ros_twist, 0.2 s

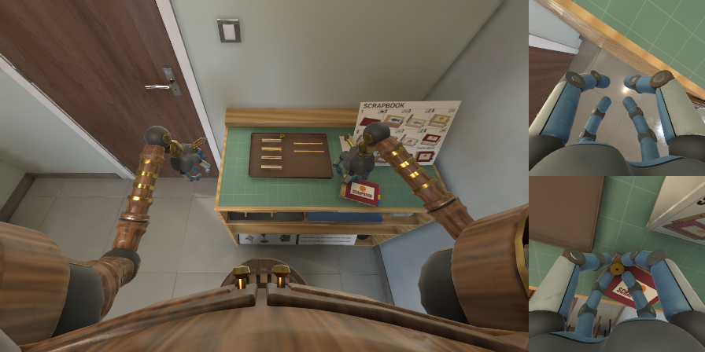R 554 -388 41, 0 0 -100, -52 -86 0, 31, tips 0 -25 178, 25 0 178, 1 26 179, -25 0 178. L 612 280 34, 14 -25 -96, -29 -94 20, 40, tips 0 30 179, 30 0 179, 0 -29 179, -30 0 179. Base. Camera 102 -3 849, 50 -1 -87, -3 -100 0

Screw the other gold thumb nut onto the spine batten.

right_twist: {linear: {x: 0.000, y: 0.000, z: 0.000}, angular: {x: 0.00, y: 0.00, z: 0.00}}
right_gripper: {position: 0.035}
right_thumb: {thumb_x: 0.000, thumb_y: -0.010, thumb_z: 0.005}
right_index: {index_x: 0.005, index_y: 0.000, index_z: 0.004}
right_middle: {middle_x: 0.000, middle_y: 0.000, middle_z: 0.000}
right_ring: {ring_x: 0.000, ring_y: 0.000, ring_z: 0.000}
left_twist: {linear: {x: 0.000, y: 0.000, z: 0.000}, angular: {x: 0.00, y: 0.00, z: 0.00}}
left_gripper: {position: 0.040}
left_thumb: {thumb_x: 0.000, thumb_y: 0.000, thumb_z: 0.000}
left_index: {index_x: 0.000, index_y: 0.000, index_z: 0.000}
left_middle: {middle_x: 0.000, middle_y: 0.000, middle_z: 0.000}
left_ring: {ring_x: 0.000, ring_y: 0.000, ring_z: 0.000}
cmd_vel: {linear: {x: 0.000, y: 0.000}, angular: {z: 0.00}}
